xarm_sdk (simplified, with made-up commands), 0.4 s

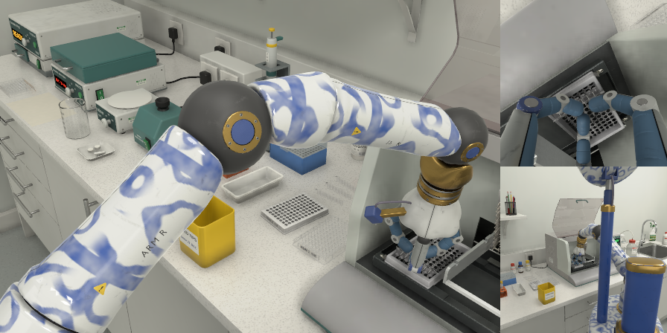R 524 392 112, -4 19 -98, 28 94 17, 12, tips 0 -9 128, 14 8 131, -15 9 132. Camera 328 -281 674, -9 85 -51, 100 10 -1
arm.set_servo_cartesian([524.1, 392.1, 111.8, 170.0, -5.1, 164.4])
arm.set_gripper_position(75)
arm.move_thumb(0.0, -9.0, 128.3)
arm.move_index(14.2, 8.1, 130.9)
arm.move_middle(-15.0, 8.5, 132.2)

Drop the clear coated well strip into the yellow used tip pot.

arm.set_servo_cartesian([515.0, 382.3, 107.3, 180.9, -13.7, 162.7])
arm.set_gripper_position(58)
arm.move_thumb(0.0, -10.7, 132.8)
arm.move_index(10.9, 6.3, 132.4)
arm.move_middle(-11.0, 6.5, 132.2)
